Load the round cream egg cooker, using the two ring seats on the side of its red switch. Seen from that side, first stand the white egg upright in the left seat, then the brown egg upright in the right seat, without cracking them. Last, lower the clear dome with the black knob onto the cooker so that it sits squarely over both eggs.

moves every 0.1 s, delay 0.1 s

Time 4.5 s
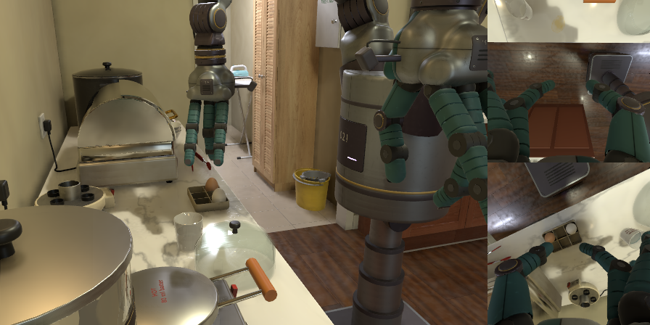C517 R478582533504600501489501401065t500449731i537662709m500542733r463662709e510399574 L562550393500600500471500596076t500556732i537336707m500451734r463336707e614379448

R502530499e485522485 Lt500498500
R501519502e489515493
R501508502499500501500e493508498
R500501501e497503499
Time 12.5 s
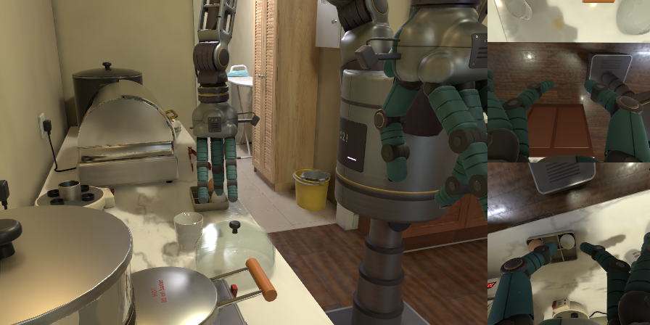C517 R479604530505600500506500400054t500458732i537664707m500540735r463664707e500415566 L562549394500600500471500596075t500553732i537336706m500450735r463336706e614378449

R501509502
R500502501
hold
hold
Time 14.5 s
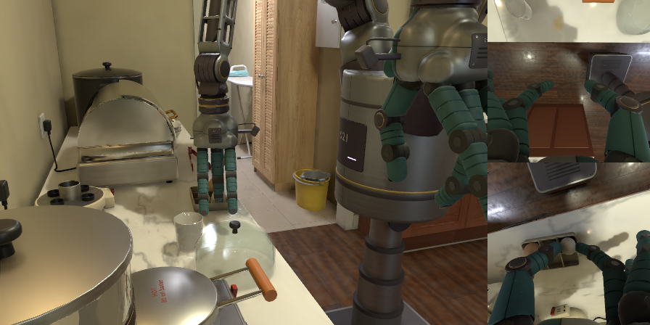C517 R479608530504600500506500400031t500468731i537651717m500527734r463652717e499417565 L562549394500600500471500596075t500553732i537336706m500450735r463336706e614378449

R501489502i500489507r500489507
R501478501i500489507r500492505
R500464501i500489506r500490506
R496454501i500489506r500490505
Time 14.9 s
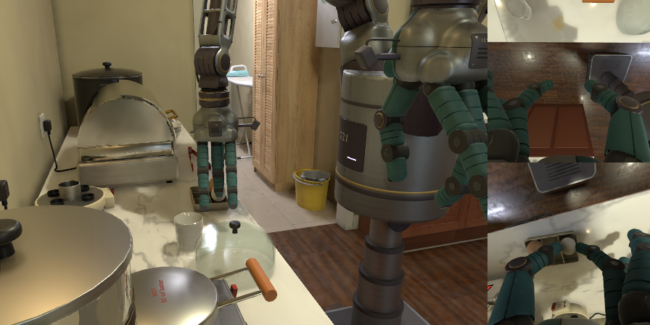C517 R479600530503600500506499400031t500468731i537637726m500527734r463639726e503410569 L562549394500600500471500596075t500553732i537336706m500450735r463336706e614378449

R487450500i500489505r500493504
R475454499501501499500i500491504r500494503
R461468497501502499500r500495502
R450483496500503499500
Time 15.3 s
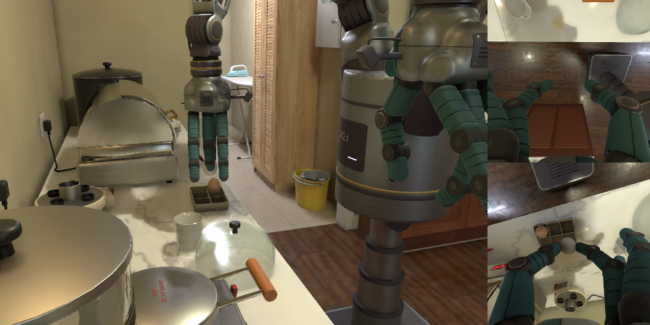C517 R469581529503600500505500400031t500468731i537625731m500527734r463629731e506402579 L562549394500600500471500596075t500553732i537336706m500450735r463336706e614378448

R443494496500503499500r500497501
R440498496500503499500r500497501
R440499496499503501500
R441499496499503502500
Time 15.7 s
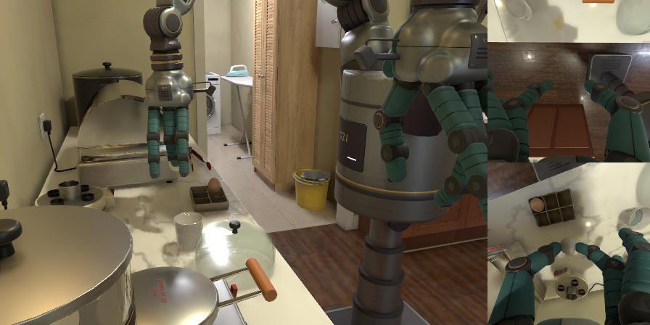C517 R443580526506600501500501400031t500468731i537625732m500527734r463625732e496413581 L561549394500600500471500596075t500553732i537336706m500450735r463336706e614378449

R441499497499503502500
R440499495499503503500
R439499495499503503500
R441499496499503503500
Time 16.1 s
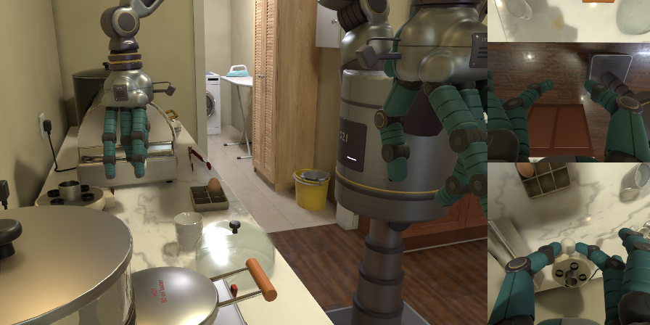C517 R417580523506600501496501400031t500468731i537625732m500527734r463625732e488430578 L562549394500600500471500596075t500553732i537336706m500450735r463336706e614378449

R446500496499503503500
R451501497
R459504497500502504500
R467509498
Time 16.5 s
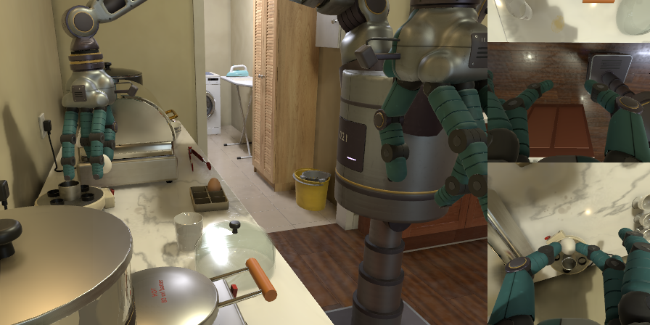C517 R396580521506600500493501400031t500468731i537625732m500527734r463625732e481451573 L562549394500600499471500596075t500553732i537336706m500450735r463336706e614378449

R478513499
R489514500499501503500
R496511500
R500507501 L501498502
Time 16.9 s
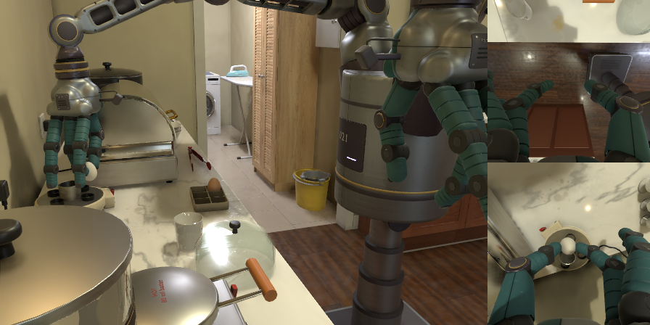C517 R390586520505600500491500400031t500468731i537625732m500527734r463625732e480462570 L562549394500600500471500596075t500553732i537336706m500450735r463336706e614378449

R501503501
hold
R501498501
hold
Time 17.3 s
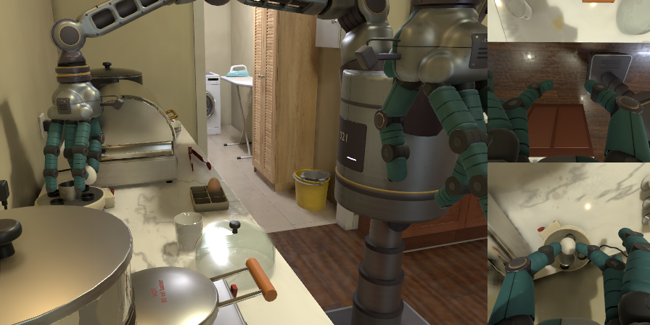C517 R389588520504600500491500400031t500468731i537625732m500527734r463625732e480462570 L562549394500600500471500596075t500553732i537336706m500450735r463336706e614378449

hold
hold
hold
R502498501
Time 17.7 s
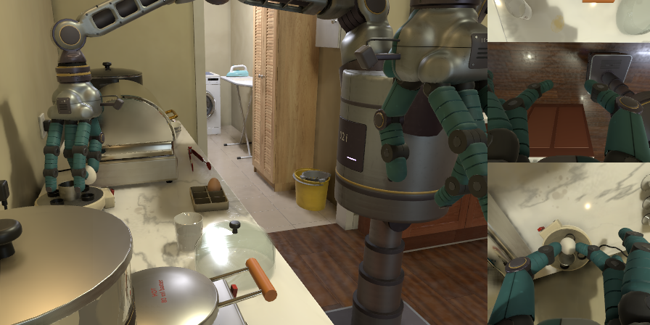C517 R389588520504600499491500400031t500468731i537625732m500527734r463625732e480461570 L562549394500600500471500596075t500553732i537336706m500450735r463336706e614378449

hold
R502498502
R502498502
hold
hold
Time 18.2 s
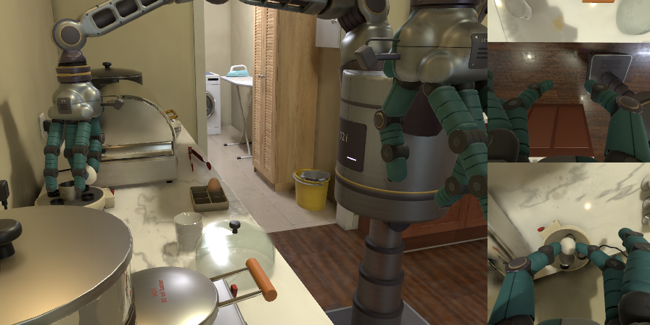C517 R390588520504600499491500400031t500468731i537625732m500527734r463625732e480461570 L562549394500600500471500596075t500553732i537336706m500450735r463336706e614378449

R501500502498500500500
R500502502496500501500
R499506503493500501500
R499508503491500500500
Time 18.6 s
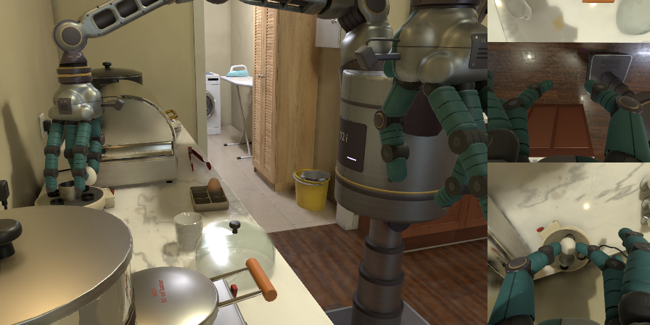C517 R389589520503600496492496400031t500468731i537625732m500527734r463625732e479460574 L562549394500600500471500596075t500553732i537336706m500450735r463336706e614378449

R499510504490500500500
R498510503491500501500
R499510502494500501500
R500509502497500501500
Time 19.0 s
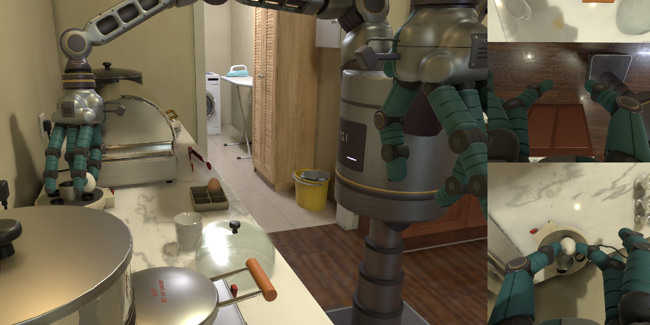C517 R388594520503599484492484402031t500468731i537625732m500527734r463625732e477462581 L562549394500600500471500596075t500553732i537336706m500450735r463336706e614378449

R502506501498500500500
R502502502 L501498501
hold
R501500502
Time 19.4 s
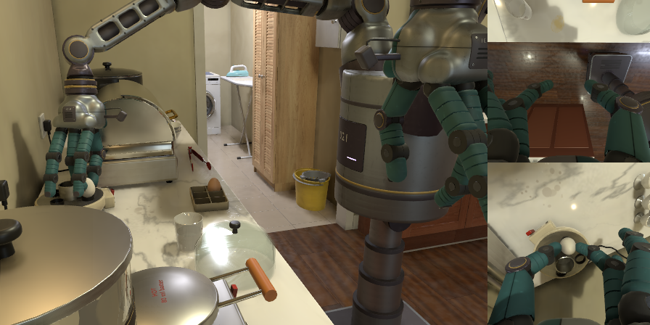C517 R388597520503598482492482402031t500468731i537625732m500527734r463625732e476463583 L562549394500600500471500596075t500553732i537336706m500450735r463336706e614378449

hold
hold
R501499501
R500499501t500508498m500489497
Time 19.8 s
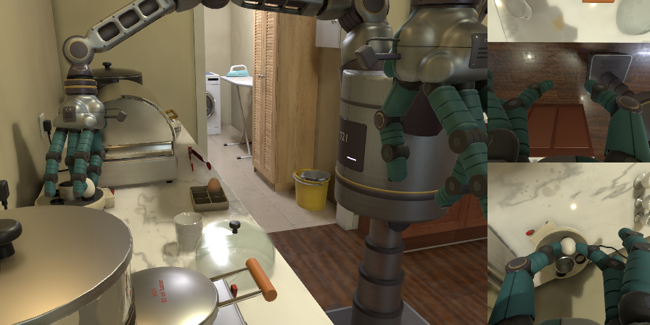C517 R388597520503598481492482402030t500468731i537625732m500527734r463625732e476463582 L562549394500600500471500596075t500553732i537336706m500450735r463336706e614378449

Rt500503499m500496499
R500500501t500499500m500501500
Rt500498500
Rt500498500m500501500
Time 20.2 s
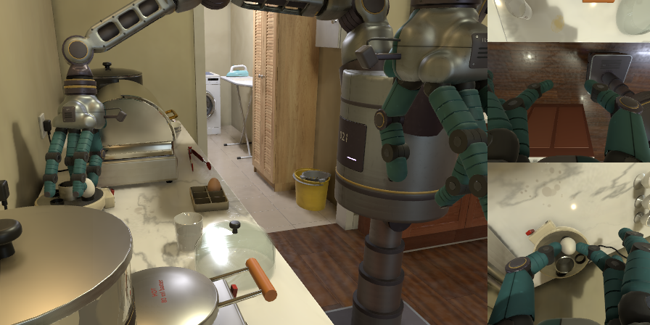C517 R388597520503598482492482402033t500468731i537625732m500529734r463625732e476464582 L562549394500600500471500596075t500553732i537336706m500450735r463336706e614378449

Rt500497500m500501500
Rt500496500m500503500
Rt500496500m500503499
R501496502t500499500
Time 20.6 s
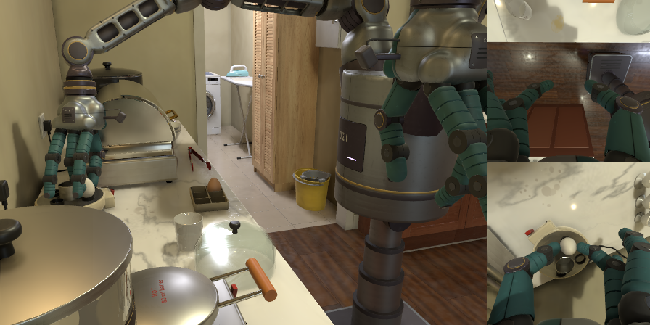C517 R388597520503598482492482402039t500464731i537625732m500532734r463625732e476464582 L562549394500600500471500596075t500553732i537336706m500450735r463336706e614378449

R501490502t500499500i500518490m500502500r500519490
R501482501i500522488m500502501r500527485
R502473501i500528483r500526484
R503469501t500497500i500522485m500504500r500520486
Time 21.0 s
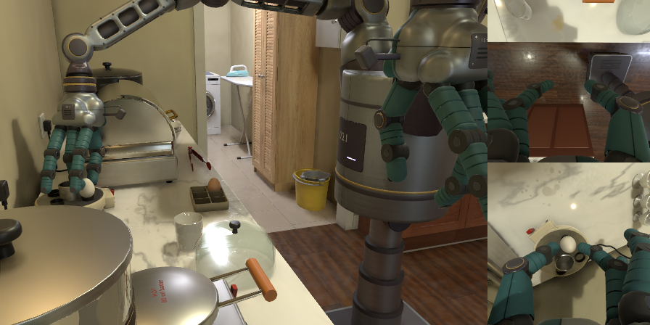C517 R388593520503598481492482402043t500463732i537643722m500534734r463646721e477459583 L562549394500600500471500596075t500553732i537336706m500450735r463336706e614378449

R505472503500498500500t500495500i500514489m500506500r500513490
R510479505501495499500t500495500i500508493r500508493
R519488509502489498500
R529495512502482497500i500503498r500503497
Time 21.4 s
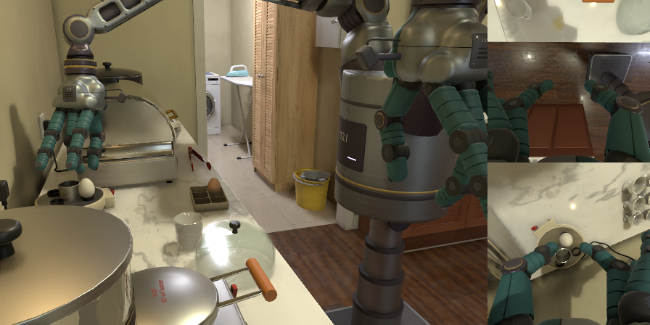C517 R391582521503598482497482402053t500458732i537662708m500540734r463661709e479450586 L562549394500600500471500596075t500553732i537336706m500450735r463336706e614378449

R541499516503475496500r500505495
R548499519504471495500
R553498521505469496500
R556499522506468496500
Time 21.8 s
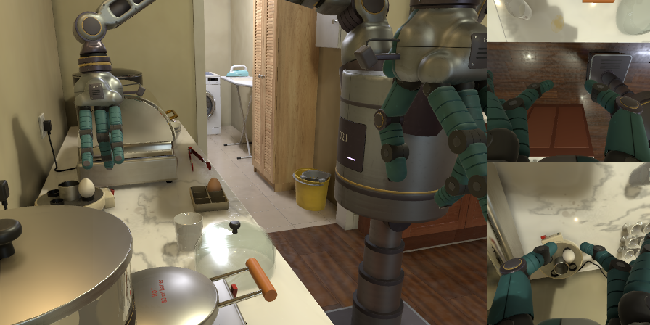C517 R409582528513599490535487407055t500457732i537664707m500540734r463661710e481440591 L562549394500600500471500596075t500553732i537336706m500450735r463336706e614378449

R557498521507467496500
R557498520507467497500
R556498520507467497500
R557499520507467498500
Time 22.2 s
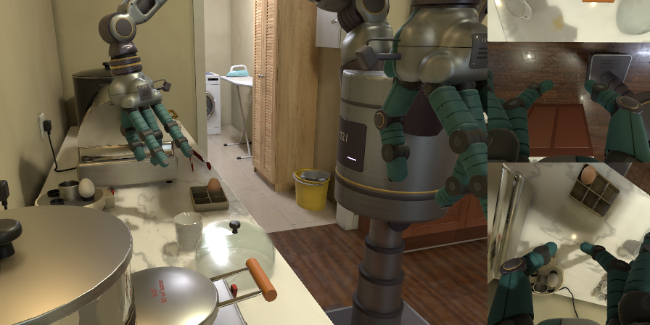C517 R433582538514599506576493435055t500457732i537664707m500540734r463661710e487426593 L562549394500600500471500596075t500553732i537336706m500450735r463336706e614378448

R557499521507467499500
R558499521507467500500
R556499521507469500500e518475487
R552501519506471500500
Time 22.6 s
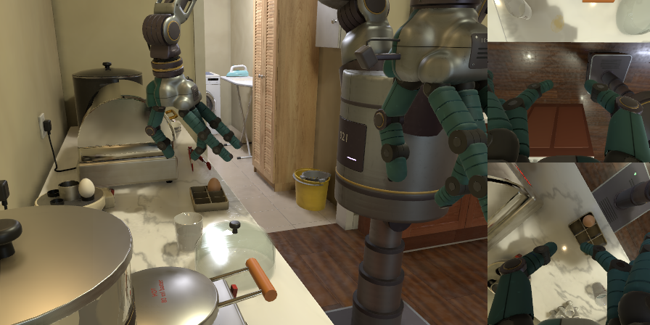C517 R457583548505598521598499481055t500457732i537664707m500540734r463660710e495412591 L562549394500600500471500596075t500553732i537336706m500450735r463336706e614378448

R543509515505476500500
R532518513504482500500
R519523509502490499500
R509523504501496499500
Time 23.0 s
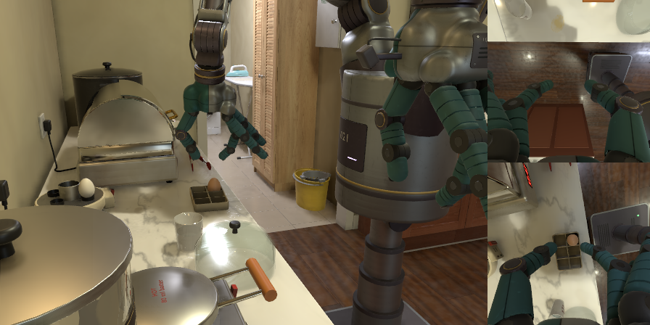C517 R473588554494596527599502514055t500457732i537664707m500540735r463660710e499409584 L562549394500600500471500596075t500553732i537336706m500450735r463336706e614379449

R504519503
R502513501500500499500
R502505501
hold
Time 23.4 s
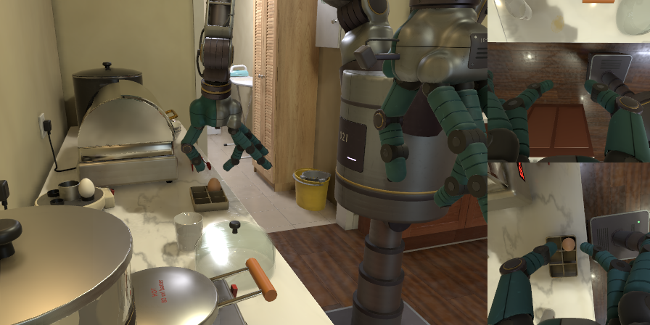C517 R474596555494596527599501516055t500457732i537664707m500540735r463660710e496414581 L562549394500600500471500596075t500553732i537336706m500450735r463336706e614378449

hold
hold
hold
hold
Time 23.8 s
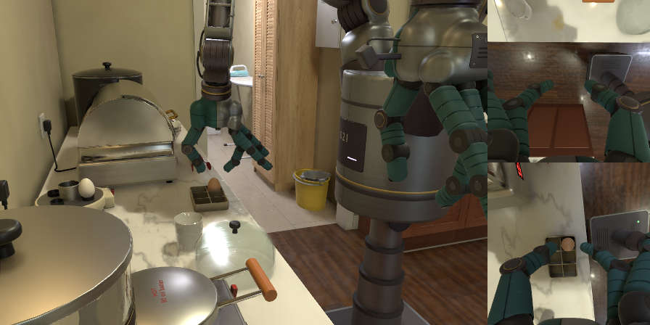C517 R474596555495596527599501516055t500457732i537664707m500540735r463660710e496413581 L562549394500600500471500596075t500553732i537336706m500450735r463336706e614378449

R500499501
hold
R500499501
hold
hold
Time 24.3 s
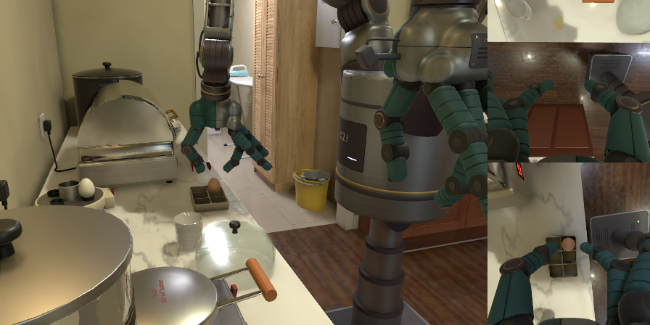C517 R474596555495596527599501516055t500457732i537664707m500540735r463660710e496414581 L562549394500600500471500596075t500553732i537336706m500450735r463336706e614378449

hold
R501502500502500500500
R501506499505500501500
R501512497507500502500
R502517497509500502500
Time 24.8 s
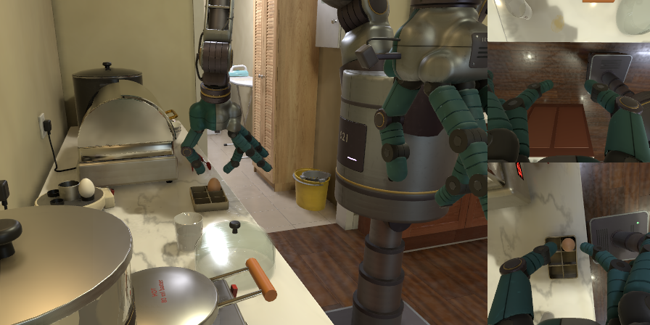C517 R474598554494595531599501516055t500457732i537664707m500540735r463660710e495418575 L562549394500600500471500596075t500553732i537336706m500450735r463336706e614378449

R502520498508500501500
R501519498506500501500
R501514500
R501508501
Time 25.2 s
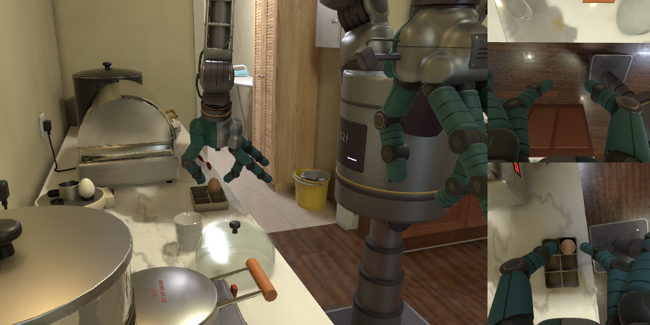C517 R474607553494591541599500516055t500457732i537664707m500540735r463660710e494428564 L562549394500600500471500596075t500553732i537336706m500450735r463336706e614378449

L501498502
hold
R501499501
hold
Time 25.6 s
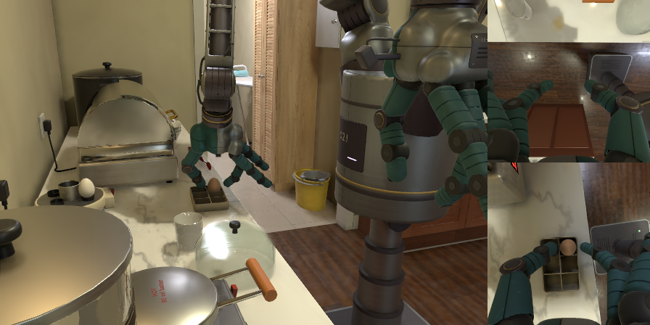C517 R474608553493591541599501516055t500457732i537664707m500540735r463660710e494428563 L562549394500600500471500596075t500553732i537336706m500450735r463336706e614378449

hold
hold
Rt500504500m500495500r500504496
R501499501
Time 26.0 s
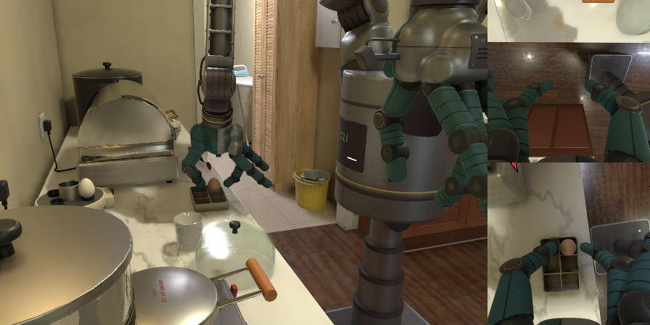C517 R474609553493591541599501516053t500458732i537664707m500539734r463660710e493428563 L562549394500600500471500596075t500553732i537336706m500450735r463336706e614378449

Rt500504500m500495500r500504496
Rt500504500m500495500
Rt500504500m500495500
Rt500504500m500495500
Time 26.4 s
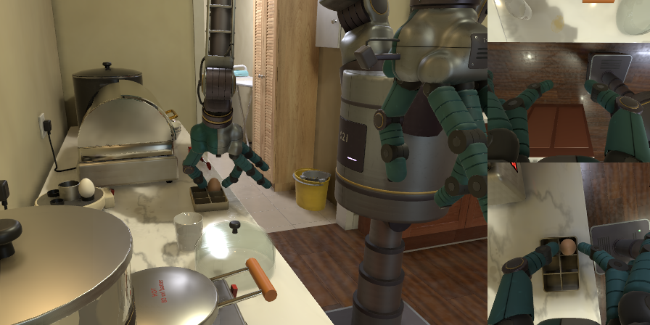C517 R474609553493591541599501516041t500463731i537664707m500532734r463659711e493428563 L562549394500600500471500596075t500553732i537336706m500450735r463336706e614378449

Rt500504500m500495500
Rt500504500m500495500
R501499501t500504500m500495500
Rt500501500i500499500m500496499r500504496
Rt500505498i500495504m500491496r500501499
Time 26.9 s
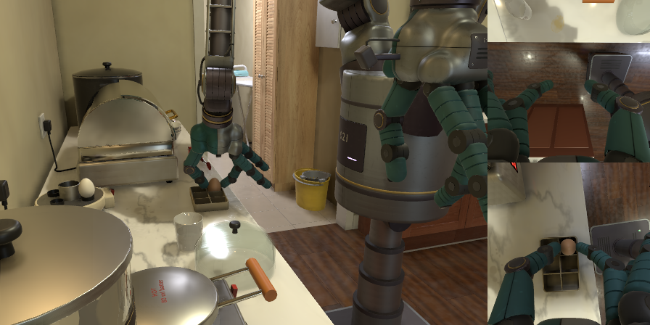C517 R474609553493591541599501516034t500466732i537664707m500529735r463659711e493428563 L562549394500600500471500596075t500553732i537336706m500450735r463336706e614378449

Rt500509497i500490508m500485494r500495504
Rt500510497i500490508r500492506
Rt500511497i500490508m500485495r500491507
R501497501i500490507r500495504
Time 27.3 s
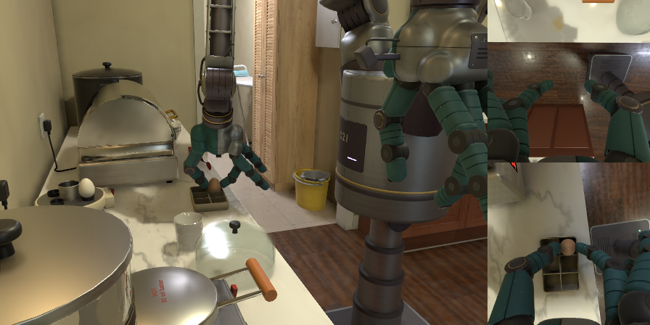C517 R474609553493591541599501516032t500467732i537653715m500527734r463647720e493428563 L562549394500600500471500596075t500553732i537336706m500450735r463336706e614378449

R501489501t500510497i500489507r500498502
R501479501i500489507r500498501
R500465501i500489506r500498501
R497454501i500489506
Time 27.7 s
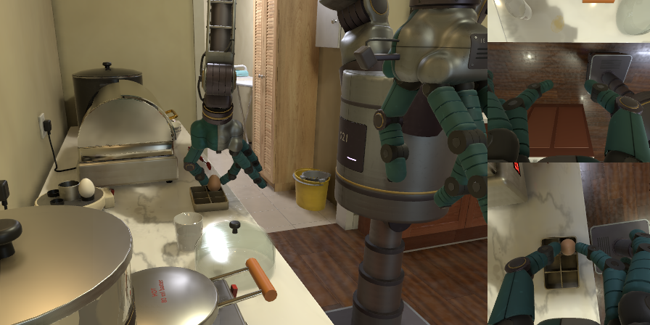C517 R475603553492591541599501516032t500467732i537640724m500527734r463641725e496421567 L562549394500600500471500596075t500553732i537336706m500450735r463336706e614379449

R489449500i500489506
R480453499500500500500i500490505r500504497
R467467496499501500500
R456482495499501500500
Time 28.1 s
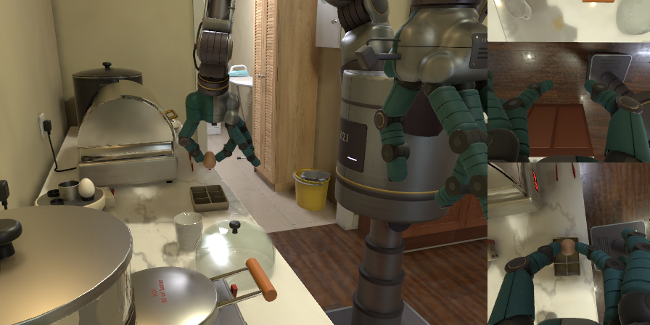C517 R468583552491591539598502517032t500467732i537627731m500527734r463636728e500410576 L562549394500600500471500596075t500553732i537336706m500450735r463336706e614379448

R448492494499501500500 L500498501
R444497493498500500500
R442499492497500501500
R443499493497500502500
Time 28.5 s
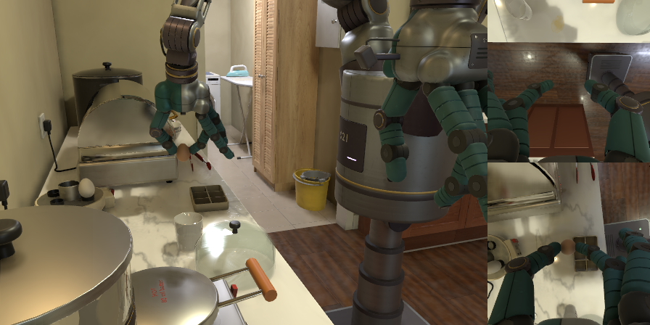C517 R446580547494593537599500516032t500467732i537625732m500527734r463635729e493419579 L561549394500600500471500596075t500553732i537336706m500450735r463336706e614378449

R443498493497500503500
R442498493496500504500
R442499493496500504500
R442499493496499504500
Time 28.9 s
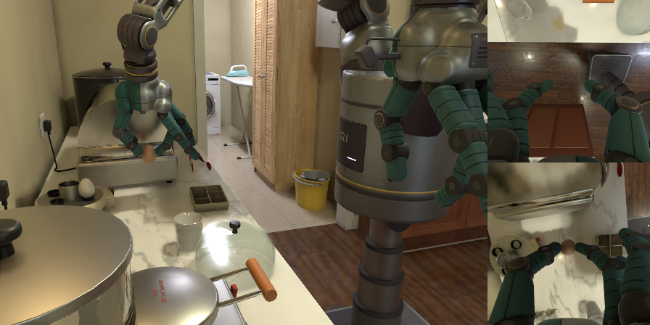C517 R421580543494594534599501514032t500467732i537625732m500527734r463635729e487432579 L562549394500600500471500596075t500553732i537336706m500450735r463336706e614378449

R442499493497499504500
R443499493497499504500
R447500493497500504500
R451501494497500505500
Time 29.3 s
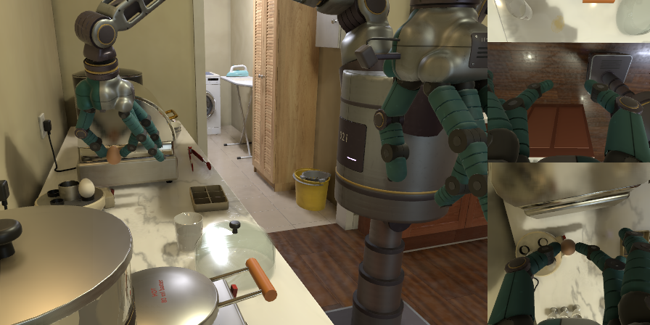C517 R396580539494595530599501514032t500467732i537625732m500527734r463635729e481451574 L562549394500600499471500596075t500553732i537336706m500450735r463336706e614378449

R461505495497499505500
R470511497
R482514499
R491515500
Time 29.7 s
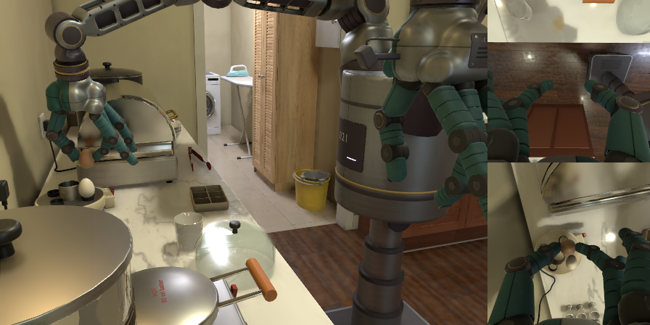C517 R381583536494596527599503514032t500467732i537625732m500527734r463635729e480470567 L562549394500600499471500596075t500553732i537336706m500450735r463336706e614378449

R497511501
R500507501
R500503501
hold
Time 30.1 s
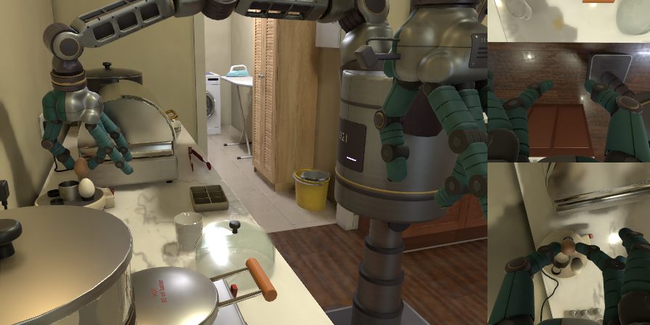C517 R379588536491596527599505514032t500467732i537625732m500527734r463635729e480472567 L562549394500600500471500596075t500553732i537336706m500450735r463336706e614378449

hold
R502498502
hold
hold
